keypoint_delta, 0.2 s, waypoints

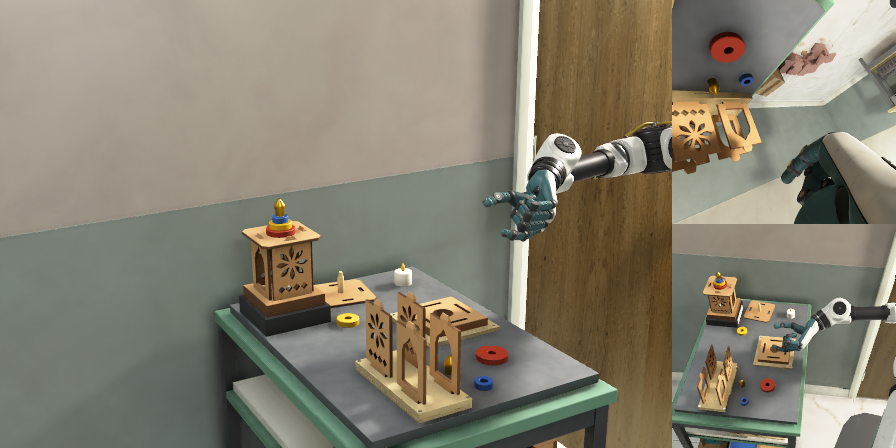R 276 477 1495, -87 -5 -49, 36 63 -69, 33, tips 15 13 125, 15 80 125, 6 44 75, -10 40 66, -21 39 59. Base. Camera 748, -1 31 95, 100 2 0

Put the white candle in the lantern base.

R488505500488520542480492531t500500500i500500500m500500499r500500500l500499501 B500501500
